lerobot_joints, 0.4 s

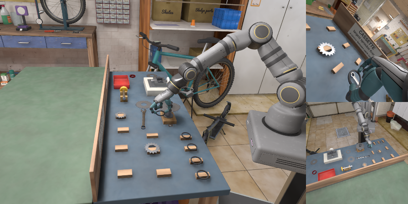R joints 36 44 52 100 -44 20 4, 565 94 891, 0 0 -100, 87 50 0, 22, tips 13 15 91, 13 63 92, 6 37 54. Torso joints 533. Base. Camera 401 853 1377, 22 -85 -48, -96 -29 6
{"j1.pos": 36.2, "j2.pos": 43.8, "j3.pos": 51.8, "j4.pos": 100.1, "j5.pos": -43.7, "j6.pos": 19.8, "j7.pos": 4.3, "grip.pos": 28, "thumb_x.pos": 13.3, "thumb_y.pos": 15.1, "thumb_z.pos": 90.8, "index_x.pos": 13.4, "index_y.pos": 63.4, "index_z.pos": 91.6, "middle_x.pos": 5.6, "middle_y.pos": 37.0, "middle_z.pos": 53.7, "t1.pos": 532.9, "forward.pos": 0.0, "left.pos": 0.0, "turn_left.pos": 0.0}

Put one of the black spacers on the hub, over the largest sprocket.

{"j1.pos": 60.3, "j2.pos": 47.2, "j3.pos": 66.5, "j4.pos": 102.9, "j5.pos": -39.9, "j6.pos": 27.7, "j7.pos": -12.9, "grip.pos": 9, "thumb_x.pos": 13.4, "thumb_y.pos": 25.0, "thumb_z.pos": 87.9, "index_x.pos": 14.6, "index_y.pos": 53.4, "index_z.pos": 88.5, "middle_x.pos": 5.6, "middle_y.pos": 37.7, "middle_z.pos": 53.2, "t1.pos": 533.1, "forward.pos": 0.0, "left.pos": 0.0, "turn_left.pos": 0.0}
